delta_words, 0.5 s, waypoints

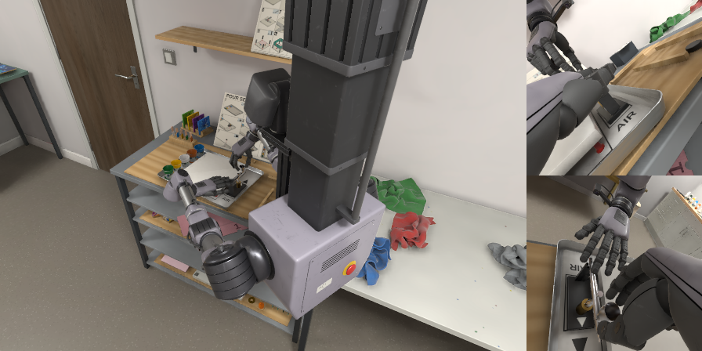R -79 897 1224, -1 100 0, -90 -1 -44, 29, tips 15 25 124, 22 68 125, 5 69 125, -11 40 66, -27 38 59. L -184 991 1100, 36 89 27, -73 45 -52, 29, tips 56 -104 74, 30 -143 97, 5 -153 102, -20 -145 98, -44 -122 85. Base. Camera 1019, 1 61 79, 100 -2 0

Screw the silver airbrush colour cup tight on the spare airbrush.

R right 1 down 1 near 2 tipright 1 close 12t500503500i499489500m500491500r500500500l500500500 L down 10 near 4 tipnear 2 tipleft 2 close 15t500500500i500500500m500525520r500500499l500500500 B500500500
